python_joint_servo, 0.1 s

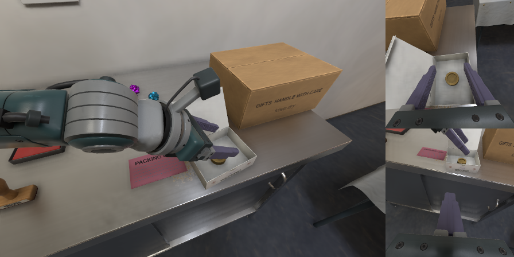R joints -31 50 -28 123 -136 17 -27, 213 -87 85, 49 66 -58, 80 -60 0, 0. L joints 18 37 -58 105 7 -39 -148, 382 66 81, 65 -40 -65, -58 -81 -8, 59. Torso joints 747. Camera 172 34 332, 62 29 -73, 43 -90 0
right.servo_j([-0.538, 0.864, -0.493, 2.143, -2.378, 0.297, -0.465])
right.gripper.move(0.000)
left.servo_j([0.322, 0.645, -1.019, 1.824, 0.127, -0.688, -2.592])
left.gripper.move(0.059)
torso.move(0.747)

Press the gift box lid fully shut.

right.servo_j([-0.538, 0.865, -0.493, 2.144, -2.378, 0.297, -0.465])
left.servo_j([0.479, 0.589, -1.065, 1.909, 0.198, -1.094, -2.651])
left.gripper.move(0.080)
